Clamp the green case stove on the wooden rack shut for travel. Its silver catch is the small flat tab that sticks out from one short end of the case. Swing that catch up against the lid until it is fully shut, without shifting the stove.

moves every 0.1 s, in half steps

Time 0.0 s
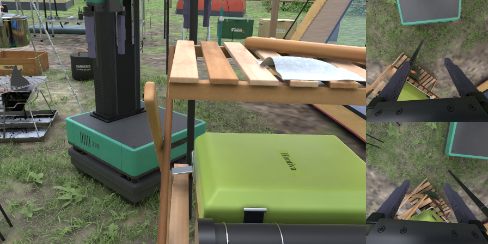C521 R452538475500600500567500574080e386482510 L510523520500600500568500574080e555471580

R499498502 L499498502
R499500502 L499500502
R499506502e500508500 L501506502e500508500
R499514502e501516498 L501516502e500516500
R499522502e501524498 L499522502e500524500
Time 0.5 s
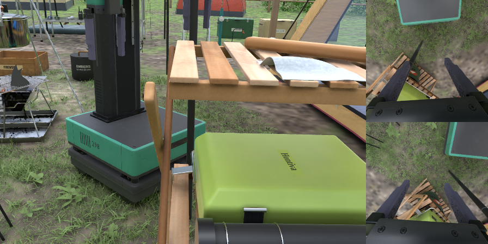C521 R451539475500600500567500574080e386483510 L510524521500600500568500574080e555473580

R499528502e500532500 L499528502e500530500
R499536502e500538500 L499536502e500538500
R499542502e501542498 L500542500e500544500
R500548500e501544498 L500548500e500548500
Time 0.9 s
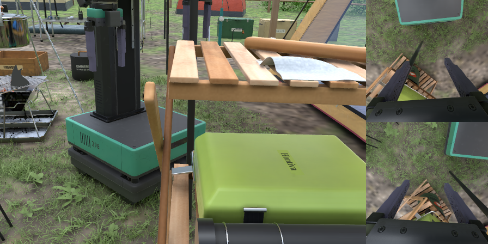C521 R451548476500600501567500574080e386491510 L510533520500600500568500574080e555481580

R500552500e500546500 L499552502e499548502
R501548502e500544500 L499550502e499546502
R501542502e500542500 L499544502e499544502
R499538502e500540500 L499540502e500542500
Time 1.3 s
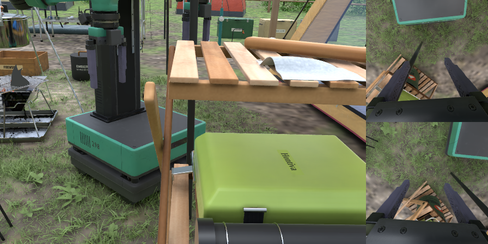C521 R452559476500600501567500574080e386500510 L510544520500600500568500574080e555491580

R499540502e500542500 L499540502e500540500
R499538502e500542500 L499538502e500540500
R500538500e501542498 L499538502e500542500
R500538500e501542498 L499538502e500542500
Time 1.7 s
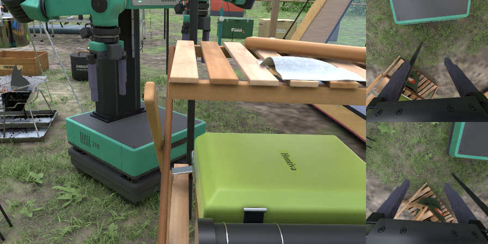C521 R451568476500600501567500574080e386509510 L510552521500600500568500574080e555499580

R500540500e500542500 L501542502e500542500
R499540502e500540500 L502540501e500540500
R499538502e500540500 L500540500e500540500
R499538502e500540500 L499538502e500540500
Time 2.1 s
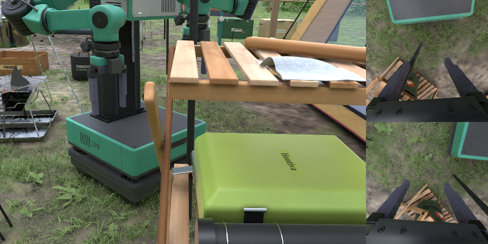C521 R451577475500600501567500574080e386518510 L510561520500600500568500574080e555508580

R501538502e501540498 L499538502e500540500
R499538502e501540498 L499536502e500540500
R500540500e500542500 L500540500e500542500
R500540500e500542500 L500540500e500542500
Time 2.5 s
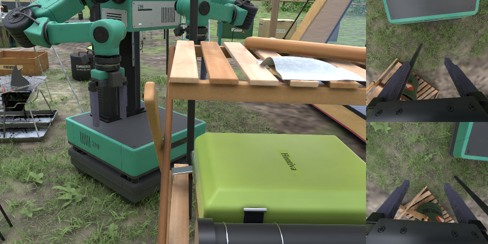C521 R451585476500600501567500574080e386527510 L510570521500600500568500574080e555517580

R500538500e500542500 L499540502e500540500
R499538502e500540500 L499540502e500540500
R499538502e500540500 L499538502e500540500
R499540502e501540498 L499540502e500542500
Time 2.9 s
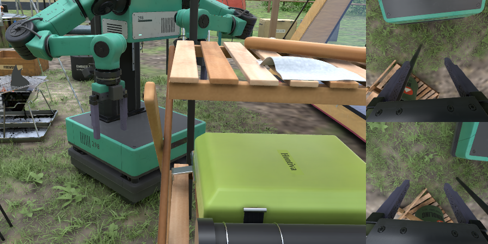C521 R451594476500600501567500574080e386536510 L510579521500600500568500574080e555526580

R499540502e501542498 L500540500e500542500
R500540500e500544500 L500540500e500542500
R500538500e500542500 L500538500e500542500
R500538500e500540500 L499540502e500542500
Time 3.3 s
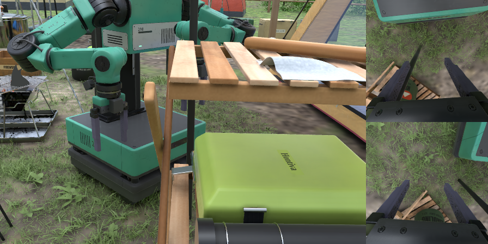C521 R451603475500600501567500574080e386545510 L510588520500600500568500574080e555535580

R499536502e501540498 L499538502e500540500
R499538502e500542500 L499540502e502542501
R500542500e500544500 L502542501e500544500
R500544500e501544498 L502542501e500544500
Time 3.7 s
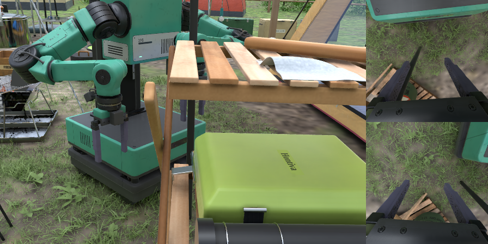C521 R451612476500600501567500574080e386554510 L510597521500600500568500574080e555544580

R502540501e501544498 L499540502e500542500
R501532502e500542500 L499534502e500538500
R499524502e500538500 L500524500e501532498
R500516500e500526500 L500516500e501522498
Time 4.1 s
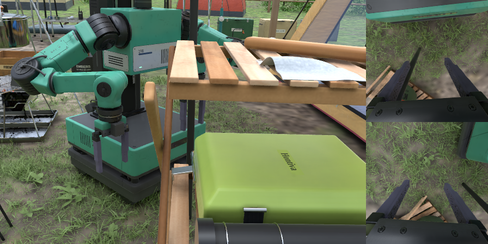C521 R452619476500600500567500574080e386563510 L510604521500600500568500574080e555552580

R500510500e501512498 L499510502e500512500
hold
hold
hold
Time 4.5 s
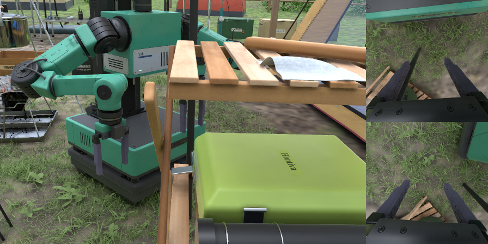C521 R452621476500600500567500574080e386564510 L510605521500600500568500574080e555553580

R508488479497510495500 L506496502494504498476
R516476457497520489500 L512490503489508495460
R521468445496526484500 L516482502483510493460
R524466442494530482500 L519480499481512493460
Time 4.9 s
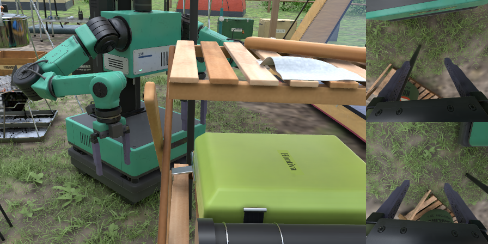C521 R454618470505600499574497567080e388566509 L512604521502600495570502571080e557553583

R526464443493532481500 L522478495482514491500
R525464445493532481500 L522478494482514491500
R524462448494532482500 L522476487482514491460
R525462453494532482500 L523474483480514490460
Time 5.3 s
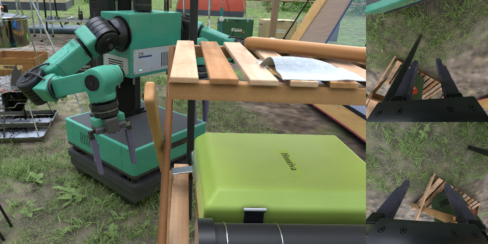C521 R460609456519598491588487546080e392569506 L517599519507597479578508562040e560551589

R524462457492532483500 L525472478480514490460
R523462461492532483500 L524472473481514493500
R524462463493532481500 L523472469481514493500
R523462467494530482500 L523470467480514490500
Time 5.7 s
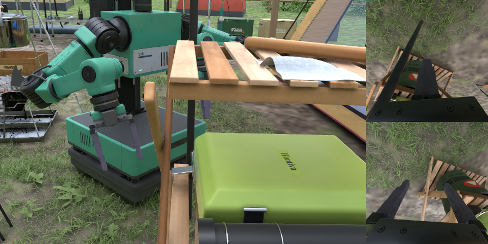C521 R465601447528594481594477524080e395570503 L522593513510593464585511552000e561549593

R522462471494530482500 L525468461480514490500
R524462473493532481500 L526468457479514492500
R525462478493532481500e508502494 L525468453479514492500
R524462479494530482500 L524468448480514490500
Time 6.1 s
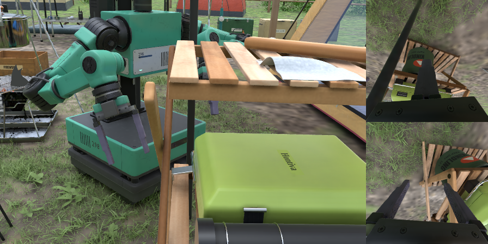C521 R470593441534589470594465504080e397571502 L528586504511586450590512541000e562547595

R522462481494530482500 L525466445480514490500
R521464483493532481500 L526466443479514492500
R522464487493532481500 L525464438481514493500e501490490
R523464490494532482500 L523466436481512493500e498490483
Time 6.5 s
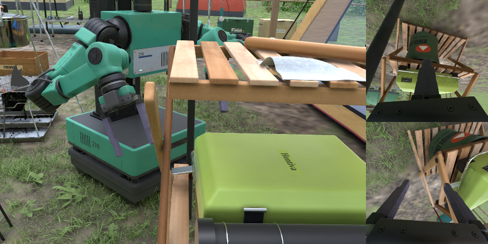C521 R475586437537583458587453484080e400573500 L533579491510578438595511529000e562546593

R523466492494530482500 L523466436482512491500
R522466494493530481500 L521468435479512492500
R522468495494532482500 L520468433481512493500
R522472495494532482500 L520472433481512493500
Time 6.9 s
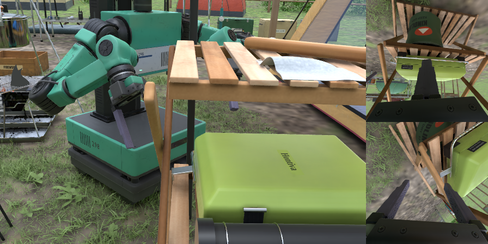C521 R479580436537577447576443469080e403573498 L537574479508569428597510521000e561545588

R524472496494530482500 L518472432481512493500
R524474496494530482500 L517472434483512493500
R524476496493532481500 L518472432483512493500
R524478496493532481500e524496479 L516474432483512493500
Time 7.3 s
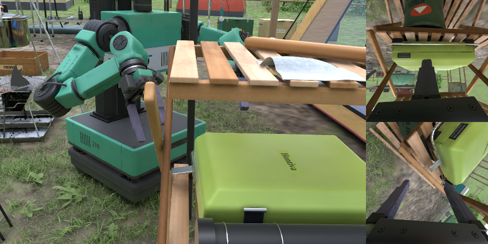C521 R485574434532569435556431454080e408574494 L542567462504559419599506509000e558545581

R524482494494532482500 L514476431483510493500e481496462
R523486492494530482500 L514478431483510493500e480490459
R525490490494530482500 L513482429483510493500
R526494486494530482500 L510484430485510494500
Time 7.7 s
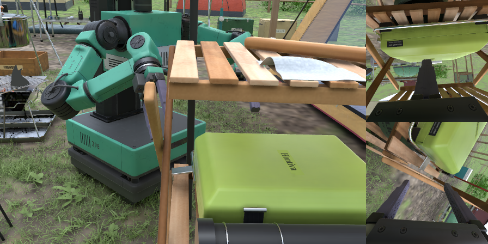C521 R489571433525563427538424447080e416574490 L545563449501550413600502502000e554543573

R528498481494532482500 L510488432
R528500479494530482500 L509492436
R525504478493526486500 L504498447
R520506478495520488500 L502500463
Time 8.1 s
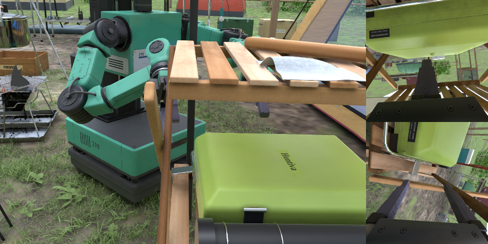C521 R496572428513557419513418444080e427576489 L547561433498546411600500498000e544540561

R511504489 L501500482
R505500497499502498500
hold
L499498502
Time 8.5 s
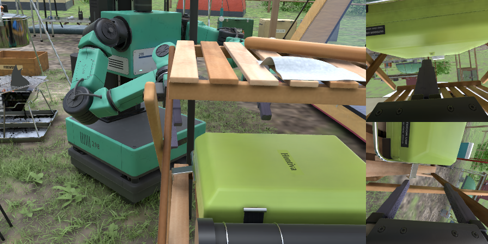C521 R497572426511556418508417445080e430577489 L547562431499546411600500498000e541539558

hold
hold
R498496501
hold
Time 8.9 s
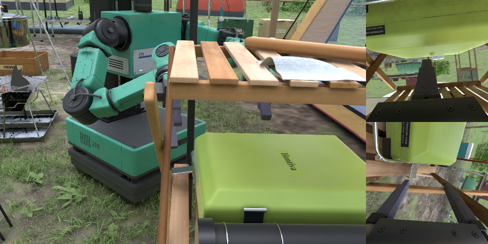C521 R497572426512556418508417445080e430577489 L547562431499546411600500499000e541539558

R499496502
hold
hold
R499498502
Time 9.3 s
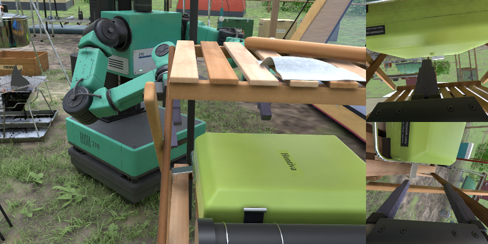C521 R497572426512556418508417445080e430577489 L547562431499546411600500499000e541539558

R501516496500502500500e509514515 L501506496
R506548487500504500500e513528530 L506524487498500499500
R508568479501506498500e514532535 L507534483
R501564471498508499500e515526529 L503532488
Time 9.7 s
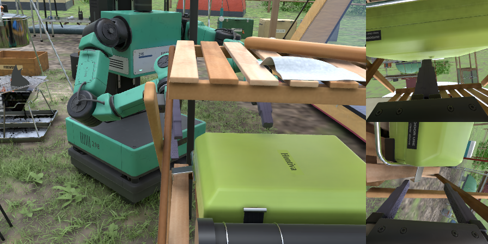C521 R498581423510556418506417444080e432581494 L548566428499545411600500498000e537540556

R498546468498508499500e514514516 L499522496
R498524468500508500500 L500518500
R497506472500508500500 L499514504
R497500479500508500500 L496516507
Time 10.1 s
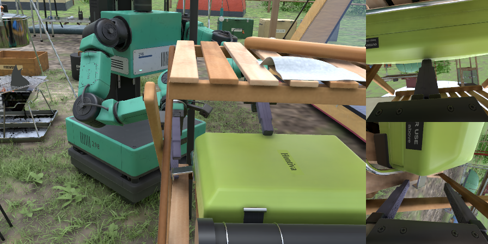C521 R497588417504556417503417444080e435583496 L548569427499544410600500498000e536542554

R498496485500506500500 L496516507
R496490493499506502500 L498518506
R497480497498502508500
R499468498498496516500
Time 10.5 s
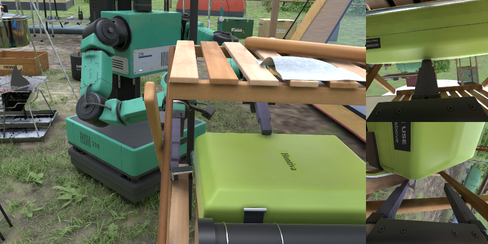C521 R497587415500557418502418443080e438582494 L547569428499543410600500498000e537542555

R504462499499490520500
R510460501498486522500
R518458501496480524500
R524460502495476526500
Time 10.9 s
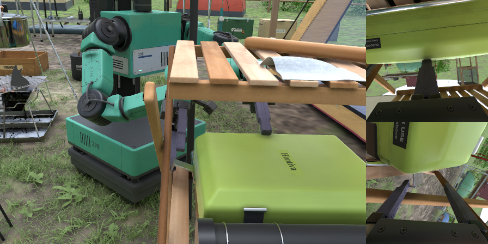C521 R498581415498557418522420444080e440579491 L547569427499543410600500498000e536543555

R530462504498472524500
R534466505498470524500e503478480
R538472506496470524500e503478480
R540476506495468526500
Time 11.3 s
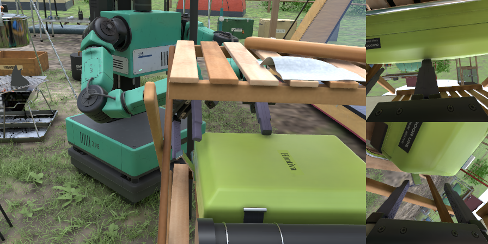C521 R504575416503556417547426452080e441575487 L547569428499543410600500498000e537542555

R542482507496468524500
R540488506494470523500
R535492507494474521500
R531496506496476522500
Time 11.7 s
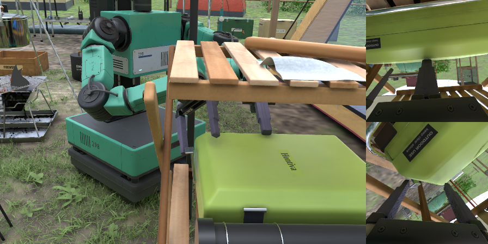C521 R510574418509555417567435464080e442572485 L547569428499543410600500498000e537543555

R526496505498482516500
hold
hold
R512494501497496497500
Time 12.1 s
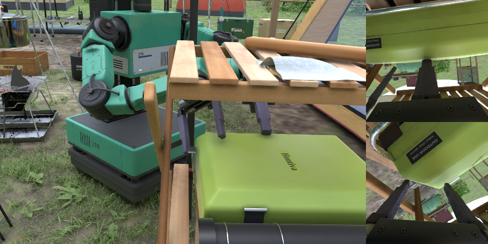C521 R512574418510556418576442470080e443571485 L547569428499543410600499498000e536543555

hold
hold
R498494501 L502516501
R483496508499494498500 L504510501506500502528
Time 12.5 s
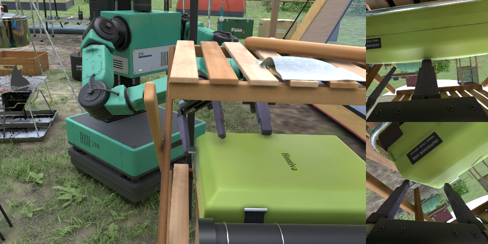C521 R512574419511555417576441471080e442572485 L547569427499543410600500498000e536542555

R474496526499486498500 L504488518
R475494547500476500500 L502464538504500499540
R480482567500468500500e426500505 L500446556501500498540
R481472578500468500500e426492505 L497450567500500500540e568490564
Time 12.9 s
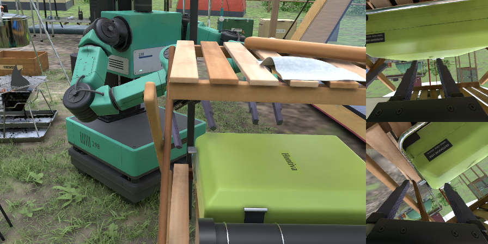C521 R508572427525555420579441484080e429573486 L548564434499545411600499499043e545541562

R487470581500468500500 L498464570500500500537
R494470575499472502500 L501474565
R498480547499482502500 L501486542
L500494516
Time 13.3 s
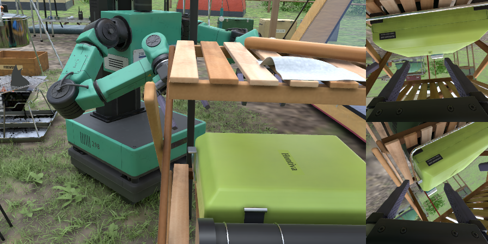C521 R506567441539554426580441499080e419572487 L548558445500545411600499499080e554541573

hold
hold
R499498502
hold
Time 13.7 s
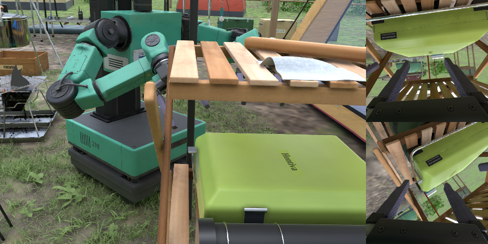C521 R506567442540555426581441500080e419572487 L548558446499545411600499499080e555541573

hold
hold
hold
hold
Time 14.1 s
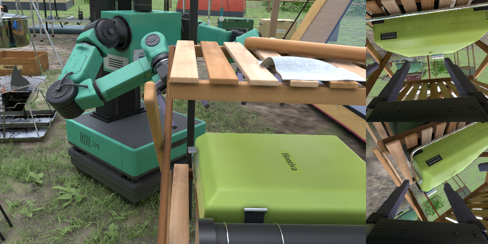C521 R506567442540555426581441500080e419572487 L548558446499545411600499499080e555541573

hold
hold
hold
hold
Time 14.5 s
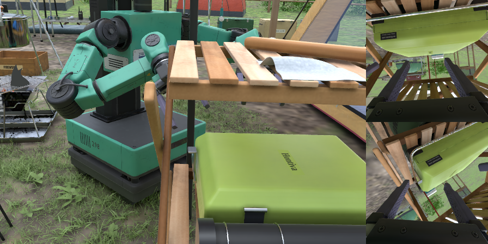C521 R506567442540555426581441500080e419572487 L548558446499545411600499499080e555541573

hold
hold
hold
hold
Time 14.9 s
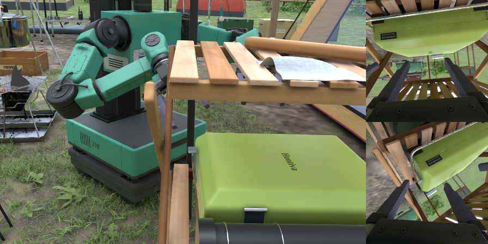C521 R506567442540555426581441500080e419572487 L548558446499545411600499499080e555541573

done
